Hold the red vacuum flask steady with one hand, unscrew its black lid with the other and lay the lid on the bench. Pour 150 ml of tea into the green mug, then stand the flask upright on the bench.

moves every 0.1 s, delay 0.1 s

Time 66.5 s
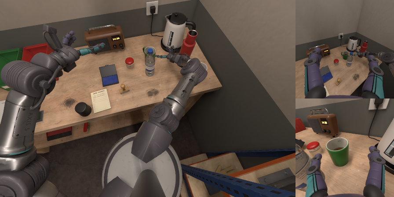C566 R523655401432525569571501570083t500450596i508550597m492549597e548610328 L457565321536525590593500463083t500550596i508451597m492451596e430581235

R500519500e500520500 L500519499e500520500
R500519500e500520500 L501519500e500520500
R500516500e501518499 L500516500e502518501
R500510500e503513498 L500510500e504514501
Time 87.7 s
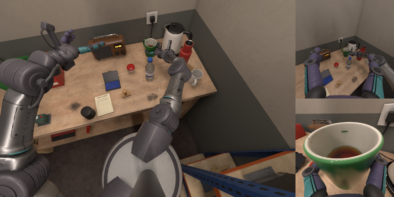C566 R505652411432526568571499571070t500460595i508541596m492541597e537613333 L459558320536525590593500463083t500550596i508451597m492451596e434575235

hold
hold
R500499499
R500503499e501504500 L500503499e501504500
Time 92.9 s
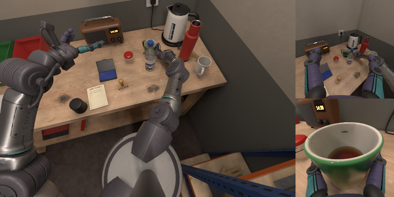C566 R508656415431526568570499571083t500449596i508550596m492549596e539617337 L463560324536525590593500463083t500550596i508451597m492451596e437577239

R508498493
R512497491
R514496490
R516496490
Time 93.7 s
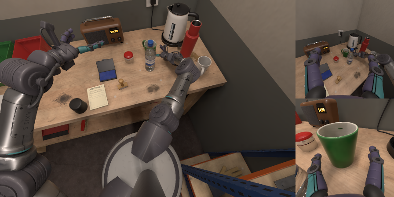C566 R520654408432526568570499571083t500449596i508550597m492549596e549610334 L463560324536525590593500463083t500550596i508451597m492451596e437577239

R521486487501503501500
R518481486503507503500
R513476486505512504500
R510475486506514505500
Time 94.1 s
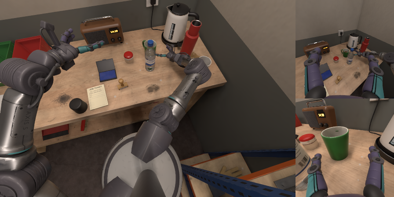C566 R529648403435523572574498567083t500449596i508550597m492549596e558603328 L463560324536525590593500463083t500550596i508451597m492451596e437577239

R508476487506514505500e520489477
R507481489505512504500e515493481
R505486492503508503500e511499486
R503492495502504502500
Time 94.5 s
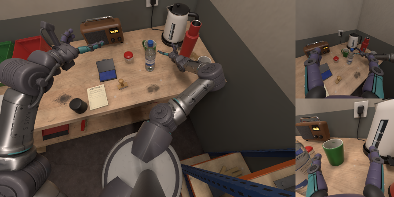C566 R533638398450513586586499550083t500449596i508550597m492549596e567599318 L463560324536525590593500463083t500550596i508451597m492451596e437577239

hold
R500499500500501500500
hold
hold
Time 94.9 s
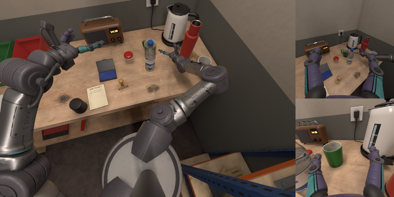C566 R534635397454510588588500547083t500449596i508550597m492549596e568599316 L463560324536525590593500463083t500550596i508451597m492451596e437577239

hold
hold
hold
hold
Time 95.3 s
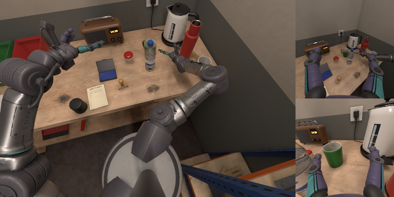C566 R534635397454510588589500547083t500449596i508550597m492549596e568599316 L463560324536525590593500463083t500550596i508451597m492451596e437577239

hold
hold
hold
hold
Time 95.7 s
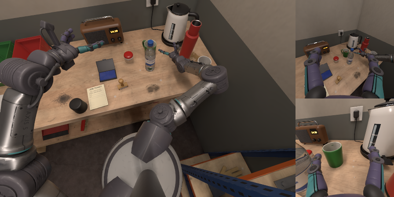C566 R534635397454510588589500547083t500449596i508550597m492549596e568599316 L463560324536525590593500463083t500550596i508451597m492451596e437577239

hold
hold
hold
hold
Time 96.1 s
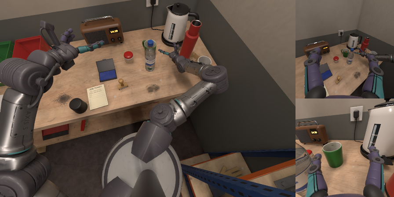C566 R534635397454510588588500547083t500449596i508550597m492549596e568599316 L463560324536525590593500463083t500550596i508451597m492451596e437577239

hold
hold
hold
hold
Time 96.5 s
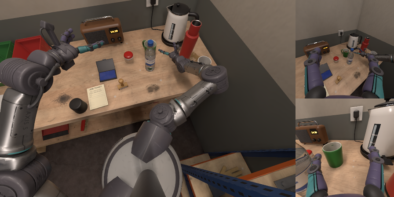C566 R534635397454510588589500547083t500449596i508550597m492549596e568599316 L463560324536525590593500463083t500550596i508451597m492451596e437577239

done
